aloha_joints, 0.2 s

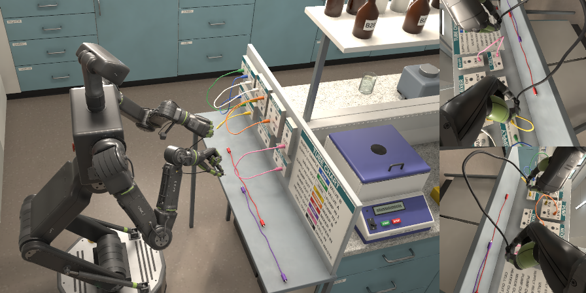R joints 22 22 -24 142 11 -93 -38, 447 -157 116, 69 -40 -61, 50 87 -1, 2, tips 16 34 125, 16 57 126, 6 45 63, -10 43 56, -22 42 51. L joints 37 16 -45 132 0 -98 -24, 467 76 119, 67 43 -61, -54 84 1, 2, tips 15 -34 124, 17 -57 126, 7 -45 63, -10 -43 56, -22 -42 51. Torso joints 369. Base. Camera 9 -1384 1373, 25 71 -66, 96 -27 7
[0.646, 0.271, -0.791, 2.307, 0.002, -1.717, -0.426, 0.02, 0.015, -0.034, 0.124, 0.017, -0.057, 0.126, 0.007, -0.045, 0.063, -0.010, -0.043, 0.056, -0.022, -0.042, 0.051, 0.392, 0.389, -0.425, 2.484, 0.194, -1.622, -0.672, 0.02, 0.016, 0.034, 0.125, 0.016, 0.057, 0.126, 0.006, 0.045, 0.063, -0.010, 0.043, 0.056, -0.022, 0.042, 0.051, 0.369, 0.000, 0.000, 0.000]

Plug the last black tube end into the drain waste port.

[0.663, 0.258, -0.791, 2.263, 0.044, -1.663, -0.451, 0.00, 0.017, -0.048, 0.120, 0.019, -0.042, 0.120, 0.007, -0.044, 0.063, -0.010, -0.042, 0.056, -0.021, -0.041, 0.051, 0.402, 0.446, -0.382, 2.449, 0.462, -1.481, -0.797, 0.01, 0.018, 0.048, 0.120, 0.019, 0.043, 0.121, 0.006, 0.044, 0.063, -0.010, 0.043, 0.056, -0.021, 0.042, 0.050, 0.369, 0.000, 0.000, 0.000]
